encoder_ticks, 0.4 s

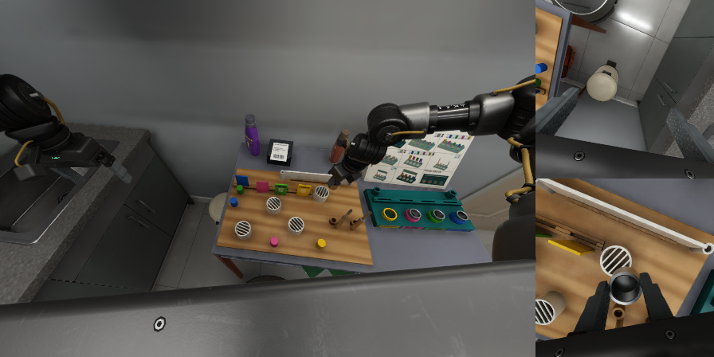R joints 97 45 -119 116 -59 -13 -46, 483 -289 150, 16 7 -98, 40 -92 0, 38. L joints 135 56 -130 125 -76 19 150, 415 394 337, 0 0 -100, 4 100 0, 110. Torso joints 885. Base. Camera 122 -6 710, 57 -4 -82, -8 -100 0
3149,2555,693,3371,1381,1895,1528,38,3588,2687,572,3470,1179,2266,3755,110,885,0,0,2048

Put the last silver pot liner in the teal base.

3150,2753,656,3400,1409,1882,1347,0,3585,2687,571,3471,1181,2262,3757,110,887,0,0,2048
